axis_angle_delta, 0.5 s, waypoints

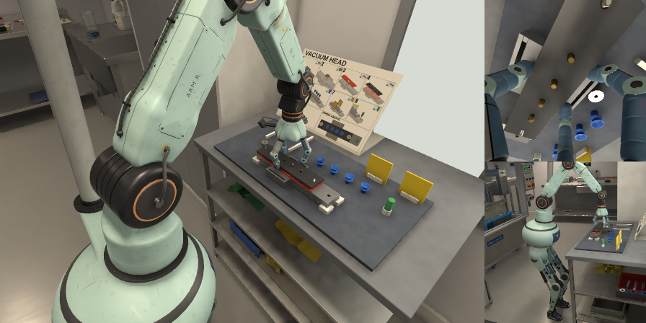R 449 64 62, -1 -2 -100, 100 1 -1, 67, tips 0 -50 146, 32 19 146, -32 19 146. Base. Camera -92 -391 597, 48 62 -62, 78 -62 -2

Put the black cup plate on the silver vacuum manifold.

position: 0.0 0.0 -0.5; rotation: -0.58 0.81 0.00 0.7; gripper: 5.2; thumb: 0.0 0.4 0.0; index: -0.1 -0.3 0.0; middle: 0.0 -0.2 0.0
